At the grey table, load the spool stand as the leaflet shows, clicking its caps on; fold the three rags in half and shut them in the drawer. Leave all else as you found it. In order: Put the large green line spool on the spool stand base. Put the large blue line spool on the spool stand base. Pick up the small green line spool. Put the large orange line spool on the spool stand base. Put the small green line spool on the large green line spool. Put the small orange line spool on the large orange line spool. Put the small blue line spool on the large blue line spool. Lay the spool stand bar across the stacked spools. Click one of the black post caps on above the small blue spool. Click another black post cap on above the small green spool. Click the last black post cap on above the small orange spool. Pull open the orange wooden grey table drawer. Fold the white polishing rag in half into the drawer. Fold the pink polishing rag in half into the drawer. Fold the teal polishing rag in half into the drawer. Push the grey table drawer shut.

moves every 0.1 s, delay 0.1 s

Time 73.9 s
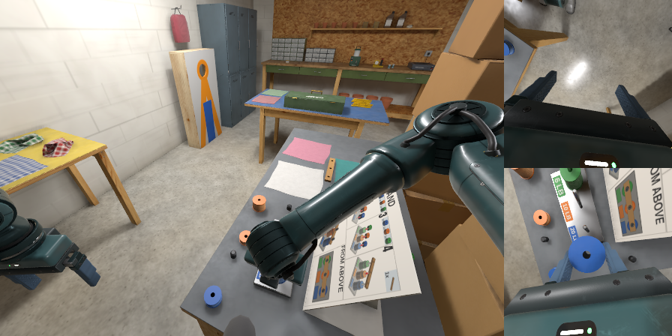C536 R517616308516593534592499460054e572531312 L405607296500600501400500494110e368531233 E497535

hold
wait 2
R503501506
R505503511500500501500
R507505515
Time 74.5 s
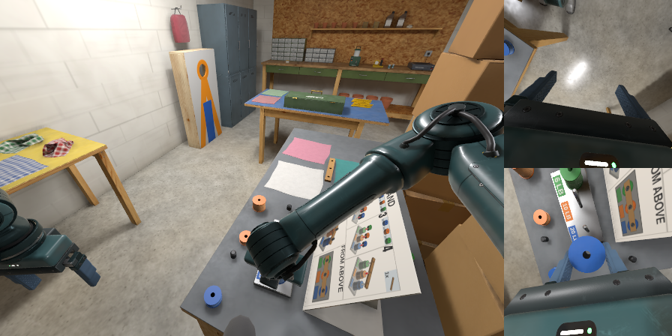C536 R518616309515593534592499460054e573531312 L405607296500600501400500494110e368531233 E497535

R507506516
R508507516
R507507516
R507508514
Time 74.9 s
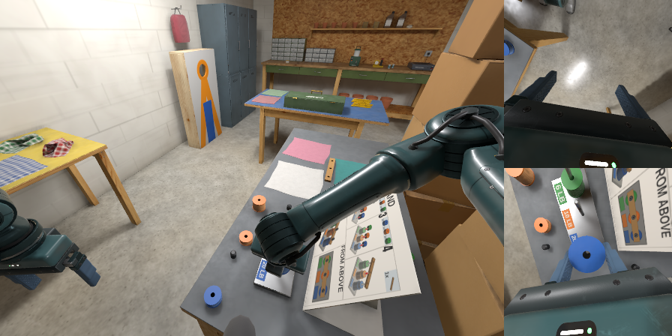C536 R521618315515593534592500460054e578532311 L405607296500600501400500494110e368531233 E497535

R506507512501500500500
R503505507
hold
hold
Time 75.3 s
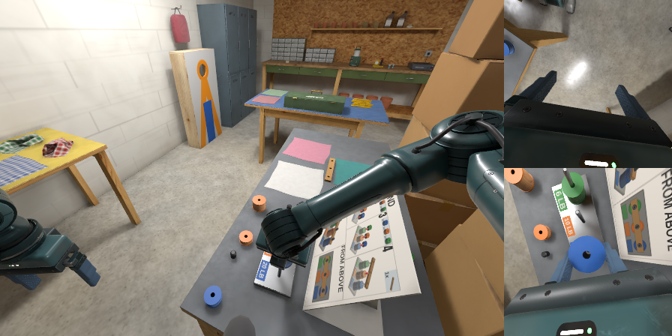C536 R523621320515593535592501460054e580534310 L405607296500600501400500494110e368531233 E497535

hold
R500501500
R500502500
R500504500
R500505500
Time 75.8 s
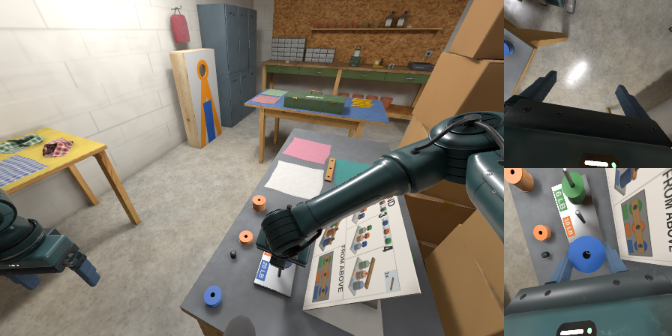C536 R523621320515593535592501460054e580534310 L405607296500600501400500494110e368532233 E497535

R500506500e497501501
R500507499
R499508500
R500510500
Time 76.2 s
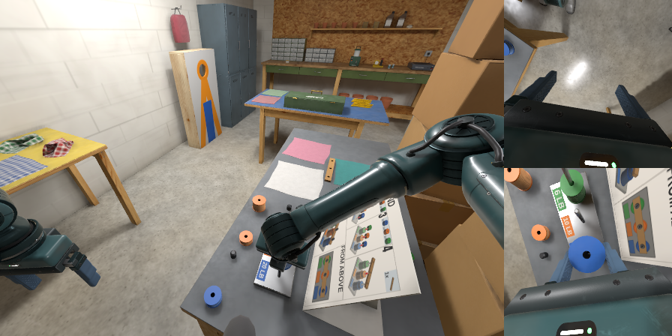C536 R523624320515593535592501460054e579536311 L405607296500600501400500494110e368531233 E497535

R500512500
R500513500
R500515499
R500516500
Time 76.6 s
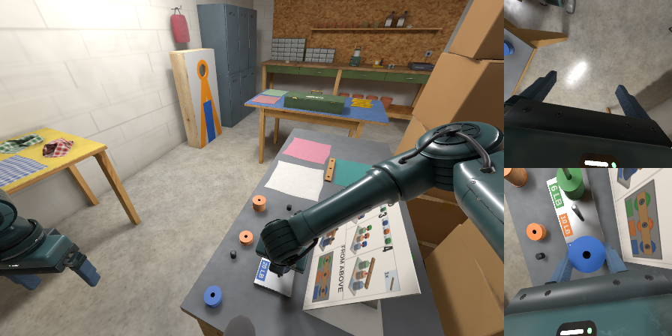C536 R523629320515593535592500460054e578539311 L405607296500600501400500494110e368531233 E497535

R500517500
R500516500
R500516500e495509501
R500515500e494508501
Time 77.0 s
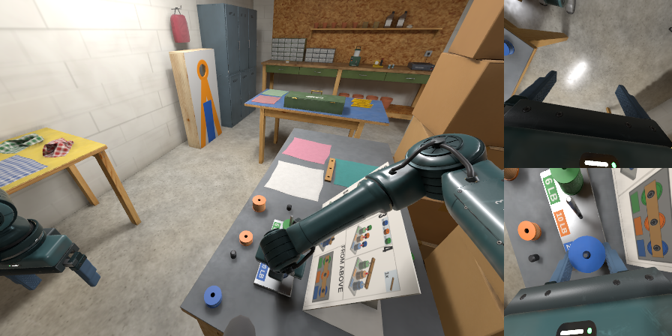C536 R523636320515593535592501460054e576545312 L405607296500600501400500494110e368532233 E497535

R500514499e495507501
R500513500
R500511500
R500509500
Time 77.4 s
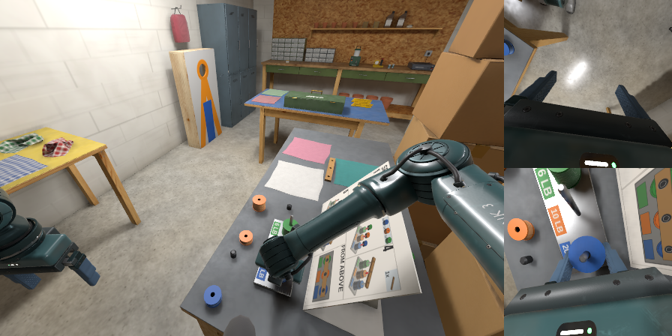C536 R523641320515593535592501460054e575546312 L405607296500600501400501494110e368532233 E497535

R500506500
R500504500e504509498
hold
hold
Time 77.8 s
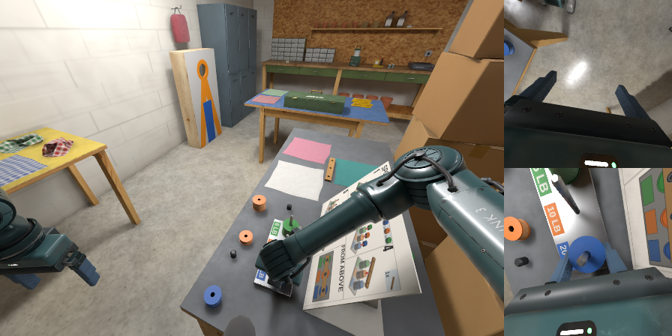C536 R523645320515593535592500460054e576551311 L405607296500600501400501494110e368531233 E497535

hold
R500500500500500500526
hold
hold
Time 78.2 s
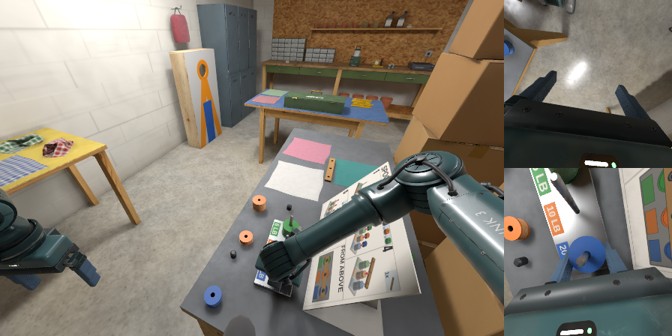C536 R523645320515593535592501460062e576551311 L405607296500600501400500494110e368531233 E497535

hold
hold
hold
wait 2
R500490500
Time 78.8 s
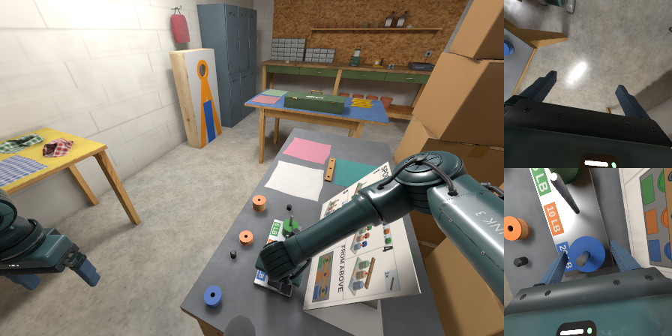C536 R523645320514593535592501460080e576551311 L405607296500600501400500494110e368531233 E497535

R500479499
R500473499499500500500
R500473499
R499473500e504481500
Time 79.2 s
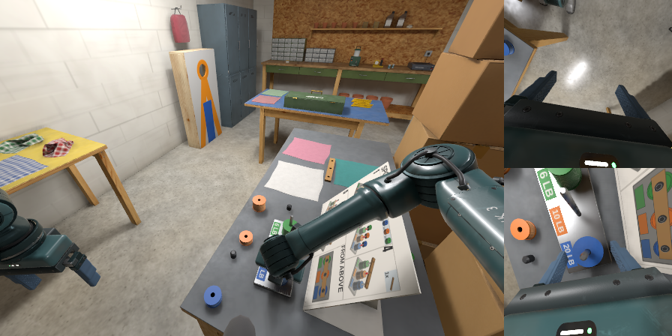C536 R523638320514593535592500460080e578546311 L405607296500600501400500494110e368531233 E497535

R500472499e503478499
R500470499
R500469499
R501468500
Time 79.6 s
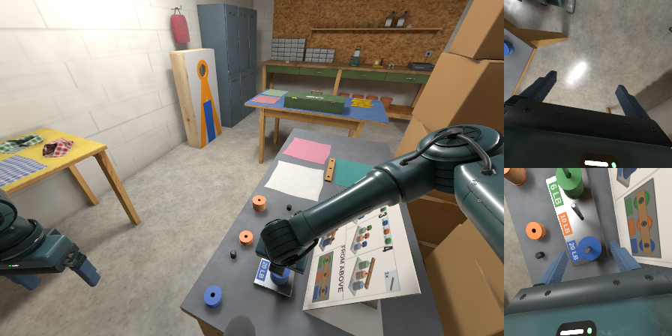C536 R523626319514593534592500460080e580538311 L405607296500600501400500494110e368531233 E497535

R502468499
R504466498
R507465496
R511464495e515476489
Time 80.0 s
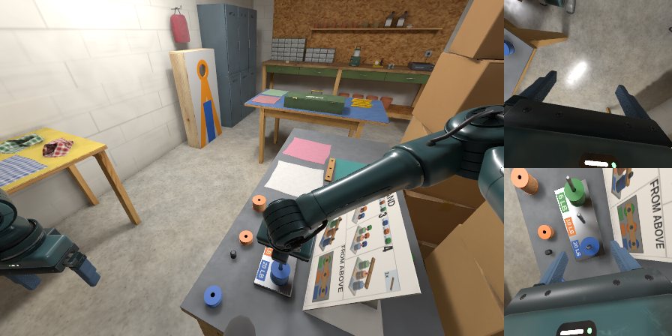C536 R523613319514593534592500460080e584530309 L405607296500600501400500494110e368531233 E497535

R513464493e517476487
R515465492e520477484
R517466491
R518469491
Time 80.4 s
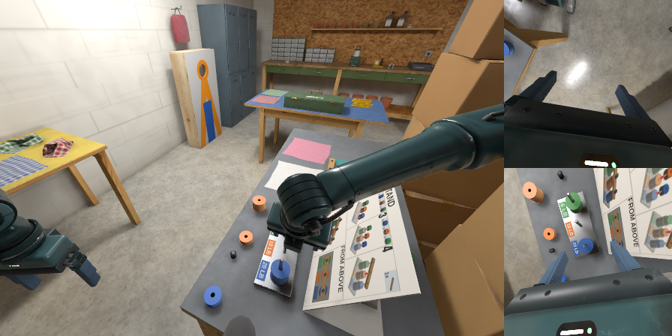C536 R529596316514593534592500460080e594518301 L405607296500600501400501494110e368532233 E497535

R519471492
R523473494
R528473496
R533474499
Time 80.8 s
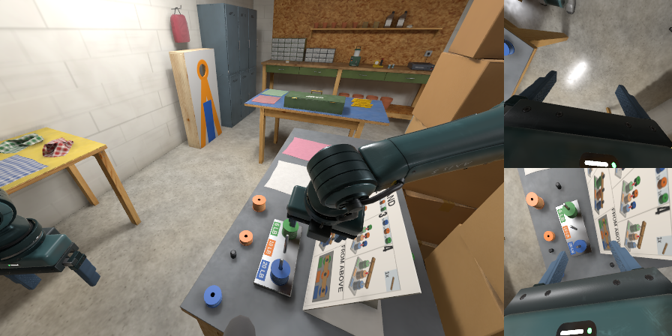C536 R537585313514593534592500461080e602515295 L405607296501600501400501494110e368532233 E497535

R537475501
R540477503
R543479503500500499500e533510460
R544484503
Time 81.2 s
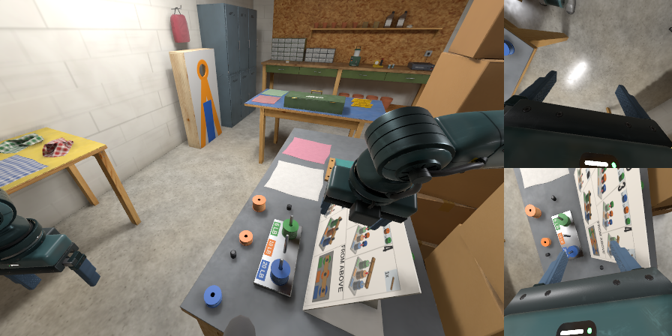C536 R551574313514593534592500461080e617517280 L405607296501600501400501494110e368532233 E497535

R544488503
R544494503
R544497502501501499500
R546500500
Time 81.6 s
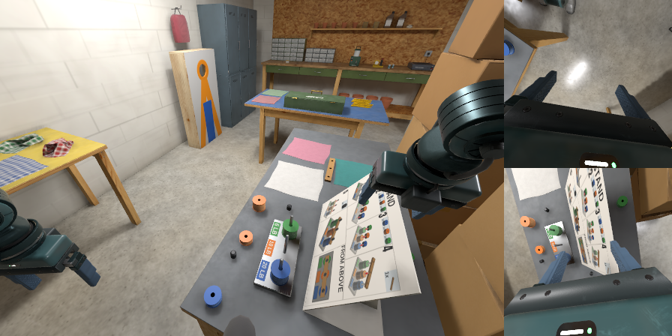C536 R572569315514593534592500461080e632528260 L405607296501600501400501494110e368532233 E497535

R548501500502500499500
R549502500502500499500
R548502500502500498500
R546503501
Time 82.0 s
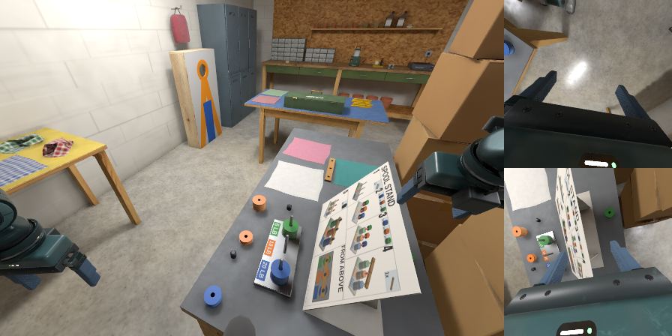C536 R591570315515592536592501461080e636541244 L405607296500600501400501494110e368532233 E497535

R542503502501500499500
R537504504502500499500e499518480
R531505506e499515487
R526511507
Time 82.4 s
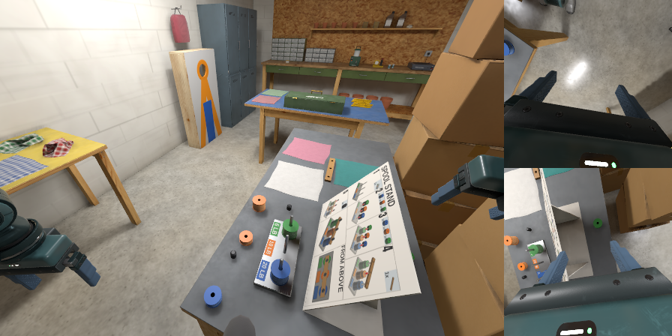C536 R607571316516591538592500461080e636547236 L405607296500600501400501494110e368532233 E497535

R522518507
R520527507
R518533507
R517538507
